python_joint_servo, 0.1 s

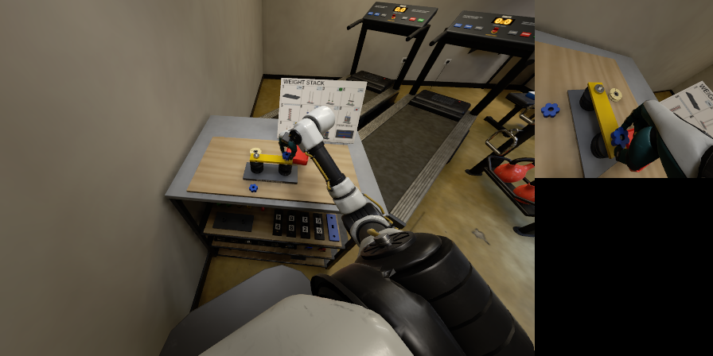R joints 19 36 112 37 -89 8, 496 -363 1023, 0 0 -100, 99 10 0, 18, tips 11 24 124, 15 69 126, 7 45 63, -10 43 56, -22 42 51. Torso joints 408. Base. Head -28 49. Camera 64 -41 1506, 57 -31 -76, -47 -88 0
arm.servo_j([0.331, 0.627, 1.959, 0.648, -1.559, 0.138])
arm.gripper.move(0.018)
arm.move_thumb(0.011, 0.024, 0.124)
arm.move_index(0.015, 0.069, 0.126)
arm.move_middle(0.007, 0.045, 0.063)
arm.move_ring(-0.010, 0.043, 0.056)
arm.move_little(-0.022, 0.042, 0.051)
torso.move(0.408)
base.move(0.000, 0.000, 0.000)
head.move(-0.494, 0.861)

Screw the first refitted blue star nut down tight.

arm.servo_j([0.372, 0.658, 1.976, 0.708, -1.602, 0.134])
arm.gripper.move(0.032)
arm.move_thumb(0.012, 0.012, 0.124)
arm.move_index(0.015, 0.081, 0.125)
arm.move_middle(0.007, 0.044, 0.069)
arm.move_ring(-0.010, 0.042, 0.058)
arm.move_little(-0.022, 0.041, 0.052)
